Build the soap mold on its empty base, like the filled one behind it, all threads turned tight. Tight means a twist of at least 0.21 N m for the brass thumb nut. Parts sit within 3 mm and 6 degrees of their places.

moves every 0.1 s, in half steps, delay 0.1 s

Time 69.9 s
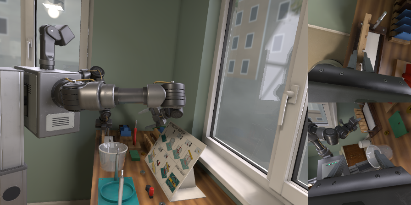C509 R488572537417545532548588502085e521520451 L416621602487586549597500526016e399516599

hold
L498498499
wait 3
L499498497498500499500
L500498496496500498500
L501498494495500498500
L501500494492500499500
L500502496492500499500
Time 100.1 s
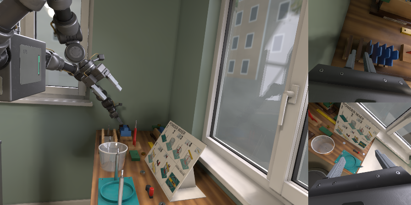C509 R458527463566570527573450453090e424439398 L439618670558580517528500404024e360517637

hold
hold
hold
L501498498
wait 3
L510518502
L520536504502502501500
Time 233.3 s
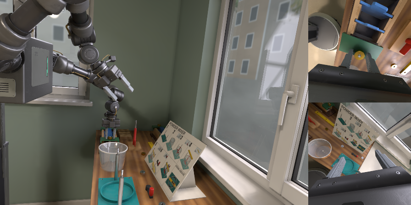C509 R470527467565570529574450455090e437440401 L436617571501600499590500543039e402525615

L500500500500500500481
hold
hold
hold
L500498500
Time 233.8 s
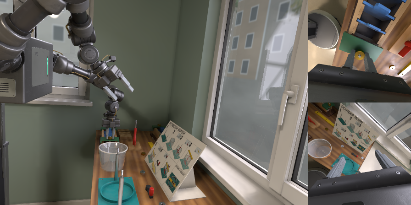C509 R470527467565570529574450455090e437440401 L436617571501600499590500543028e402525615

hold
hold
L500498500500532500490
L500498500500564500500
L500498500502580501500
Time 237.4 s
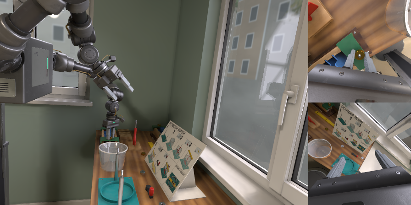C509 R470527467565570529574450455090e437440401 L436617571500600500447500415027e408514613

L498500499500504500512
hold
hold
hold
L500488500
L502472501
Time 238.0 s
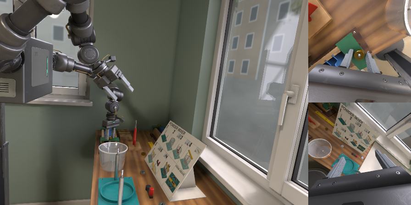C509 R470527467565570529574450455090e437440401 L436617571500600500445500416039e408514613

L511458500501496498506
L526454500501488494500
L555470500502478486500
L586502503503464477500
L610530502502454470500
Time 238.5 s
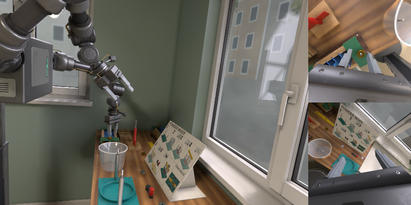C509 R470527467565570529574450455090e437440401 L444608571507600501455504411045e409510612

L617548501500446465500
L619556502498444460500e519554462
L615558502494444458500
L604554502493450462500
L591550502492460468500
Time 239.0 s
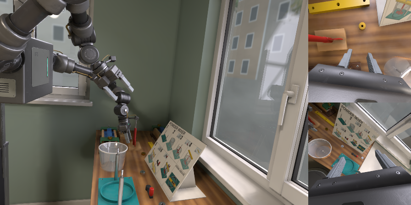C509 R470527467565570529574450455090e437440401 L474621571535593509504508400045e414524602

L574540502493472475500
L552530501495482482500
L532520501497490488500
L515510500
L504504500
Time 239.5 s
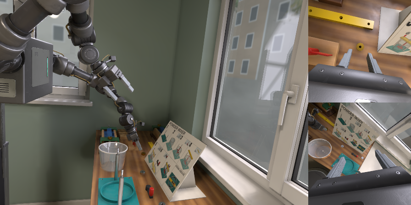C509 R470527467565570529574450455090e437440401 L489630571548587513524501403045e415533595

hold
hold
L500500500500498500500
hold
L500500500
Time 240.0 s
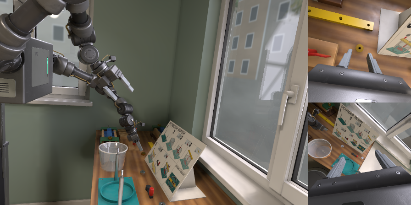C509 R470527467565570529574450455090e437440401 L489630571548587513525501403045e415533595

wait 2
L509516504
L519532506498500499500
L521538507
L517532505
L514524504
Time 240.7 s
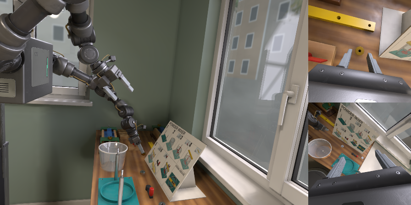C509 R470527467565570529574450455090e437440401 L492636572548587512525500403045e416537589

L508518501
L504510500
hold
hold
L500498500500498500460
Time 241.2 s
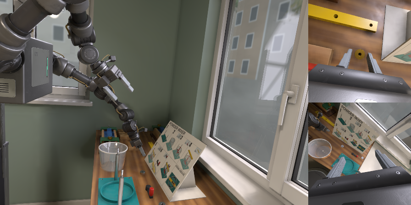C509 R470527467565570529574450455090e437440401 L494639573548587512525500403045e416539587

L500498500500498500460
L500500500500500500460
L500500500500500500469
hold
hold
hold
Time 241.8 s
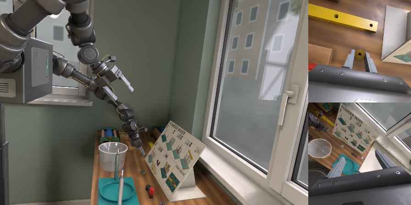C509 R470527467565570529574450455090e437440401 L494639573548587513526500403029e416539587

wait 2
L499478502
L497454503500498500500
L486428511499492502500
L470418519499486502500
L446414538498480504500e477442573
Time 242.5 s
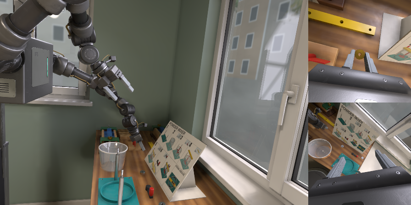C509 R470527467565570529574450455090e437440400 L491626575547587515531500405029e415531596

L425420552497476503500e462446582
L410432566498472504500e451456581
L403446571498470504500e446466574
L397458575498468504500
L395466576501466503500
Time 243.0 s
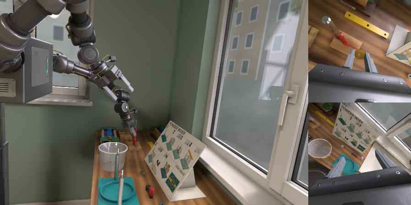C509 R470527467565570529574450455090e437440401 L469610591541588524553499415029e403520616

L392472577501466503500
L393478575502466501500
L392482577502466501500
L390484576502468501500
L390486576503470499500e424478545
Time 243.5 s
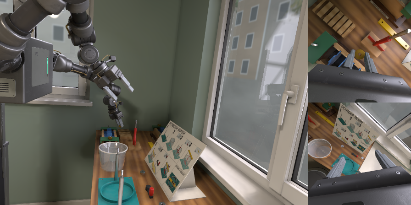C509 R470527467565570529574450455090e437440401 L441604611532588536575500434029e385516630

L390490576503472499500
L402496569503478499500
L413504560503482499500
L440514542503488499500
L462518527
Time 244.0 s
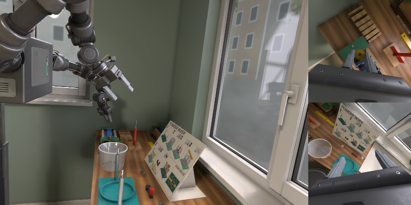C509 R470527467565570529574450455090e437440401 L418604627526587543586500449029e365513639

L484514512500498500500
L494508504
L500504500
hold
hold
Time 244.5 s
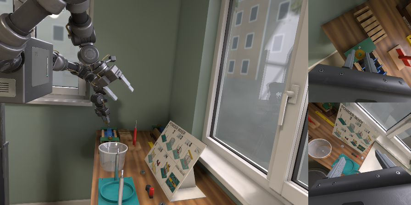C509 R470527467565570529574450455090e437440401 L416606629525587543586500450029e362513639

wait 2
L502500501
L503502503
L503504508
L504504511
L505504509
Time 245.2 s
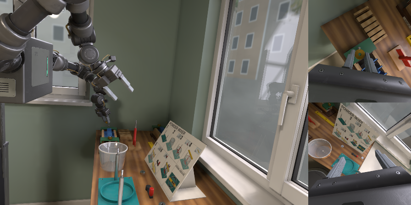C509 R470527467565570529574450455090e437440401 L416607630525587543586500450029e361514640

L506504507
L503504508
L503504508500498500500
L505504509
L505504509
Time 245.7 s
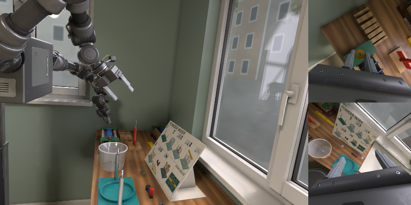C509 R470527467565570529574450455090e437440401 L418608633525587543587500450029e361514639

L505504509
L505504509
L504504506
L501508503
L500510500
